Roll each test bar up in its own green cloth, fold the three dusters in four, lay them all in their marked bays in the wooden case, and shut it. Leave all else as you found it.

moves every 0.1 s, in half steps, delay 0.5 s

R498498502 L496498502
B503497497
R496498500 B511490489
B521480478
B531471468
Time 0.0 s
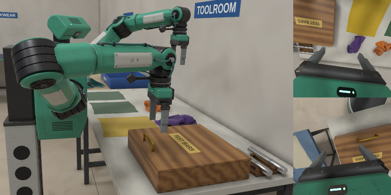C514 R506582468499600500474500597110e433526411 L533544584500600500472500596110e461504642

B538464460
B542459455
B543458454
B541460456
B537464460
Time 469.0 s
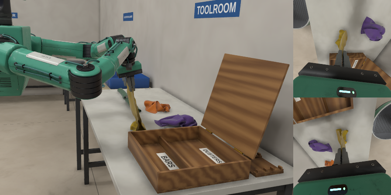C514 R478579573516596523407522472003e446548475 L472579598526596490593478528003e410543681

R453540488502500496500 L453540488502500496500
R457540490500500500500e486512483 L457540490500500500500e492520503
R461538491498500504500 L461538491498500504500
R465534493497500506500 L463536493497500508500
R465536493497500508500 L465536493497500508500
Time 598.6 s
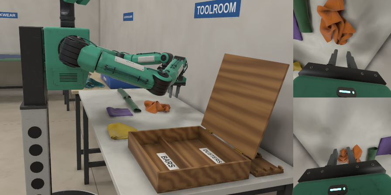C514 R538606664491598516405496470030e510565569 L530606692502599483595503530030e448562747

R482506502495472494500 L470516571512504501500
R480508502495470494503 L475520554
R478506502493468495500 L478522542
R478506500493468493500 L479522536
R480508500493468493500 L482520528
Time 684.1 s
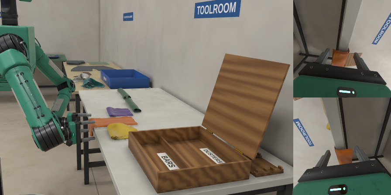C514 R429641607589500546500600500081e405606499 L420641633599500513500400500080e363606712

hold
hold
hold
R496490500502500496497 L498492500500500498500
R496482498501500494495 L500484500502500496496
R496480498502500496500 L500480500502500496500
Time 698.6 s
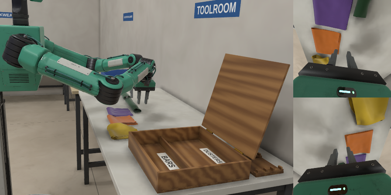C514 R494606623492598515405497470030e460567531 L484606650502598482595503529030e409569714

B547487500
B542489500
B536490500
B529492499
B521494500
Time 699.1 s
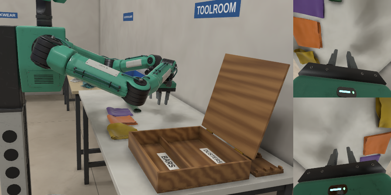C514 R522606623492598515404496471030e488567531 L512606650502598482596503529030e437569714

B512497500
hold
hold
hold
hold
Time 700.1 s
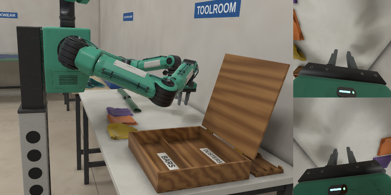C514 R546606623492598516404497471030e513567531 L536606650502598482596503529030e462569714

hold
R496498482498508500500 L493500495500494500500
R493496463494516501500 L487500487502488502500
R491494449492522501500 L484498481502482502500
R491494443490526501500 L482498480502480502500
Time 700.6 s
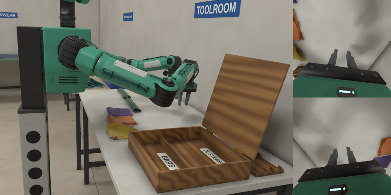C514 R547606623492598516404497471030e513567531 L537606650502598482596503529030e463570714

R489496439488530501500 L480500482502480502500
R488496437488530501503 L480502480504478502500
R489496439490528501500 L478500478504476504500
R487496445490528501500 L478500476502476504500
R486498453492528503500 L478500476502474502500
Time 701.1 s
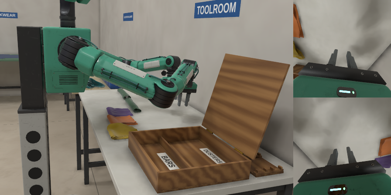C514 R546606616493599513402495481030e512567526 L535606648502599484593504537030e462570714

R486498459496528502500 L476500476504474502500
R484498461498528502500 L474500474504472504500
R484498461498528500500 L473502472502472504500
R485498463498526500500 L473502472502472504500
R485498465498526502500 L476500474504470504500e511494487
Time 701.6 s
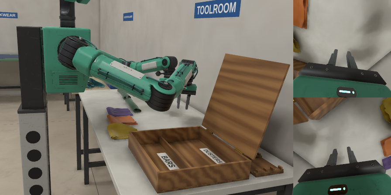C514 R543605600495600505401494508033e509567514 L530607642503599487583504555030e463573711

R485498469498524502500 L473500472504470504500e513482493
R486498473498522500500 L473500472504470504500e513488489
R488498479500518500500 L473502470504470504500e513490487
R491498485500512500500 L473502472504470504500e515482489
R493498493500506500500 L473500472502470502500e515476491
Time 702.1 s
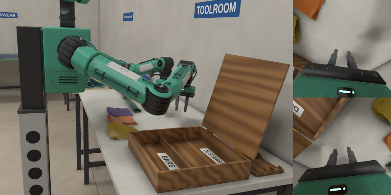C514 R540605589495600504406494534033e505568504 L524607634503600491566504575030e463576707

R496498498 L473502472502470502500e515478489
L475502472502470504500e515486483
L475502472502472504500e514488481
L475502472502472502500e515484483
L475502470502470502500e512492481
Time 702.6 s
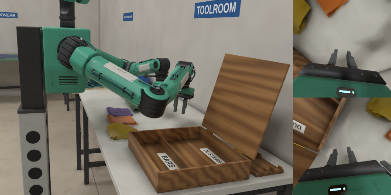C514 R537605583494600504414493550033e502569498 L518608627502600497542502591030e467572705

L475506468502468502500
L475508466502468502500
L475508462500468500500e510502473
L475508462500466500500e514488477
L475508462502464500500e511496471
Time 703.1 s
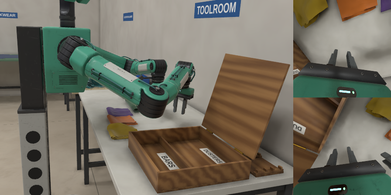C514 R537605582494600504414493551033e502568497 L512609619500600500516500599030e471567701

L475510462502464502500e507512463
L474512460500464502500e503518464
L474512460500464500500e507506467
L474510460502464500500e511492469
L475510462502464502500e509498467
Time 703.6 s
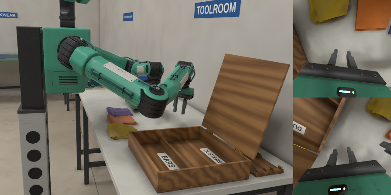C514 R537605582494600504414493551033e502569497 L505611609499600502485498599030e473568694

L475512462502466502500e503512466
L475514462500468500500e499520464
L479510466500468500500
L479510468500470500500
L479510470502472500500
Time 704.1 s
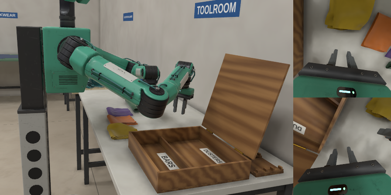C514 R537605582494600504414493551033e502569498 L499615598497600503453496588030e476569685

L481510472502474500500
L484508475500478502500
L484506477500482500500
L486504481500484500500
L489502487500486500500
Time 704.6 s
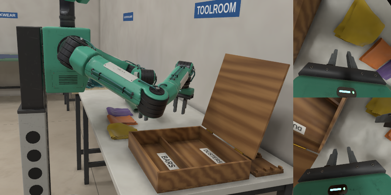C514 R537605582494600504414493551033e502568498 L494618588495600503429494570030e475573676

L493500495
hold
L498500500500500500500
hold
hold
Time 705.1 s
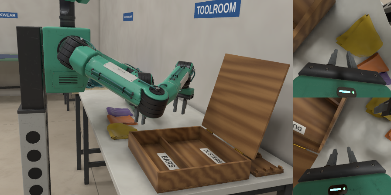C514 R537605582494600504414493551033e502568498 L490621581494600504416493554030e474577669

hold
L498498502
hold
hold
L496510504500500498500
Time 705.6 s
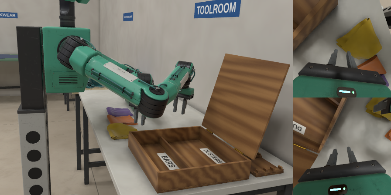C514 R537605582494600504414493551033e502568498 L489621580494600504414493551030e474578668

L494522505
L492530505498500496500
L492532503
L492532503498500496500
L494528503e497508506
L496524500
L498518502
L498514500
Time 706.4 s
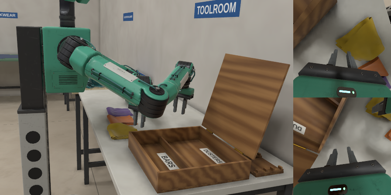C514 R537605582494600504414493551033e502568498 L489625580495600503414494551030e473580670

L498510502
hold
hold
hold
L496498502500500500497
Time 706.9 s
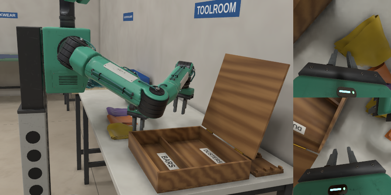C514 R537605582494600504414493551033e502569498 L488633581497600502414496551030e471583671

L494500503
L492500503500500500496
L492500505500500500492
L494498505
L494498505500500500496
L494498505
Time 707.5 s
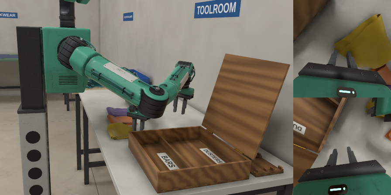C514 R537605582494600504414493551033e502569498 L488634581497600502414496551027e471584671

L492498503500500500496
L492498503
L492498503
L492498505
L492498505500500498496
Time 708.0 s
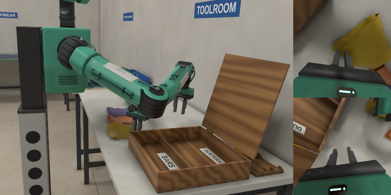C514 R537605582494600504414493551033e502569498 L487635582497600502414496551015e471584672

L494498505
L492498503500500500495
L492498503
L494498503
hold
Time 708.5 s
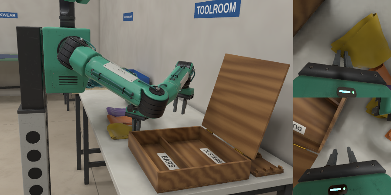C514 R537605582494600504414493551033e502569498 L485634582496600502414496551011e470585672

hold
L502494498500510500510
L505488491500522500515
L509484485500530500500
L511484483500532502507
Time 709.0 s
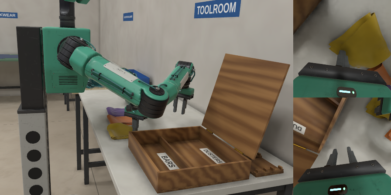C514 R537605582494600504414493551033e502569498 L484634583497600502414496551000e470585673

L509488485502534502500
L507490485502534500500e514474479
L503494486502534502500e514474479
L501496484502532502505
L501500484504534502500
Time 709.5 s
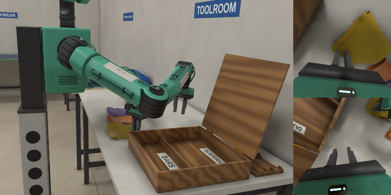C514 R537605582494600504414493551033e502569498 L486632580497600503424496565022e472582671

L499502484504534502500
L499502484502532502500
L499502488502528502505
L499504492502520500500
L497506494502514500500
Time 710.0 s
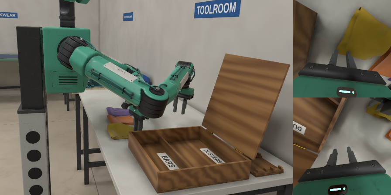C514 R537605582494600504414493551033e502569498 L488631576497600506448493585027e475576665

L498508498
L498510500
L498512502
L498512502
hold
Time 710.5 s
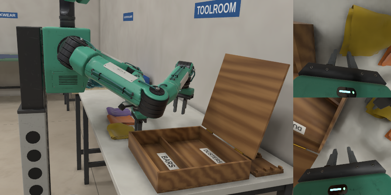C514 R537605582494600504414493551033e502569498 L488632573497599510471490595032e476574660

hold
hold
L496498502500500500495
L497498506500500500490
L495498509
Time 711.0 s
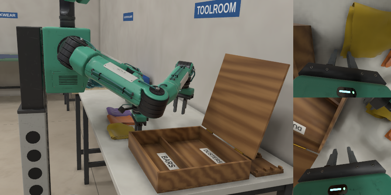C514 R537605582494600504414493551033e502569498 L488636572497599510472489596032e476575659

L495498509500500500496
L497498506
L497498506500500500495
L497498506
L497498506
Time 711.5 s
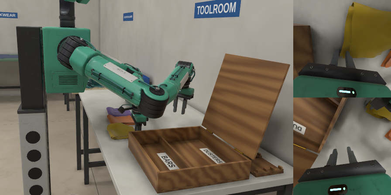C514 R537605582494600504414493551033e502569498 L488636573497599510472489596022e476575659

hold
hold
hold
L498498500494500499503
L498496502488500495504
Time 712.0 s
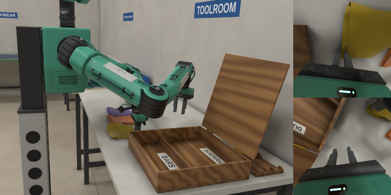C514 R537605582494600504414493551033e502569498 L488635574497599510472489596013e476575661

L498496502486500495500
L500496502488500497500
L500498500492500499500
L498498500
hold
hold
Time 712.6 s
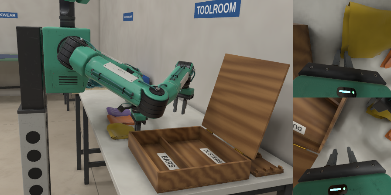C514 R537605582494600504414493551033e502569498 L488635575498600506472494596013e475576663

hold
hold
L498500502
L498504502
Le502494500
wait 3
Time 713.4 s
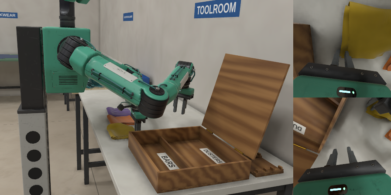C514 R537605582494600504414493551033e502569498 L488635575500600500472500596017e475577667

L498500500
L498500500500500498496
L496500502
L496500504500500500497
L497500506
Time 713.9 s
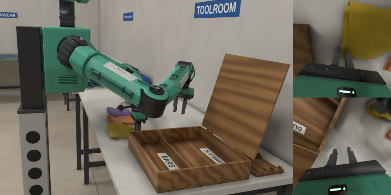C514 R537605582494600504414493551033e502568498 L488636575499600500472500596017e475577667

L497500506500500500497
L497500506
L496500504
L496500504
L497500506500500500497
L497500506
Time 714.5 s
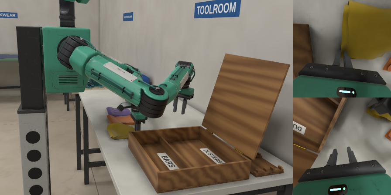C514 R537605582494600504414493551033e502568498 L488636575500600500472500596010e475577667

L496500504500500500504
hold
L496500502500500500495
L496500504
hold
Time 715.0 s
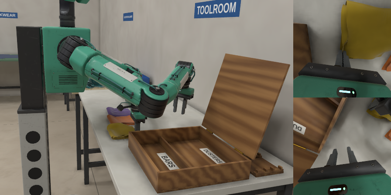C514 R537605582494600504414493551033e502568498 L487636576500600500472500596002e475577668

hold
hold
hold
R496498500500494500500 L496492502498500498500
R494498501500486500500 L494486503498500496500
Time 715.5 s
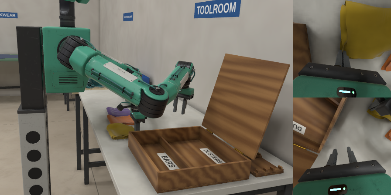C514 R537605582494600504414493551033e502568498 L487636577500600500472500596002e475577669

R492498503500482498500 L492480503497500494500
R492498503500480498500 L490476503495500494500
R492498501500476498500 L490474503495500494500
R492498501502474498500 L490474503495500494500
R492500501502474498500 L488472505495500492500
R492500501502474500500 L486472505495500490500
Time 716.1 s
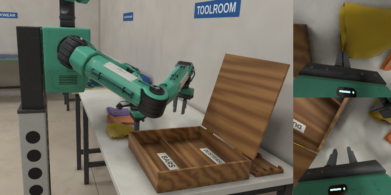C514 R537605582494600504411493545033e502568497 L487634577501600499472501596002e475577670

R490498503500472498500 L485470507493500491500
R490498503500470498500 L483470508493500489500
R490498503502470498500 L481470510491500489500
R490498501502468498500 L481472510491500489500
R490498501502468498500 L481474510493500489500e502490520
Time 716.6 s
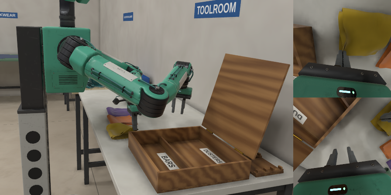C514 R535606582495600504403494524033e501568497 L484627578508600495473507596002e475575673

R490498501502468498500e502490496 L481476510493500489500e502488518
R490500501502468498500 L483480510493500491500
R490498501502466498500 L483484512493500493500
R488500501502466498500 L481484514495500492500
R488500501500466498500 L481484514495500490500
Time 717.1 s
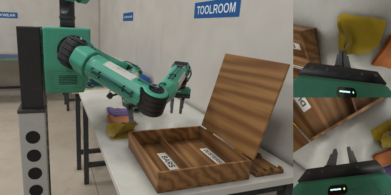C514 R533606582495600504400496495033e501567496 L480620580518598488474517595002e475574678

R486500501500466498500 L481486514493500491500
R486498501502468498500 L481486516493500493500
R486498501502468498500 L481486516495500492500
R486500501502468498500 L483488514495500492500
R486500501502470498500 L485490511495500494500
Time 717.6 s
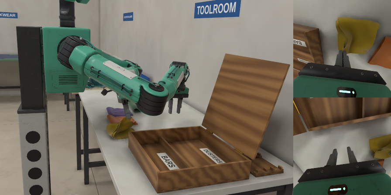C514 R531606582496600504406498465033e501565494 L476615583526595483475524594002e475572683

R486500501502470498500 L487492511497500494500
R484502501502470498500 L491494509
R482504500502470498500 L495496507498500498500
R478506498500468498500
R474508498500466498500 L496498502
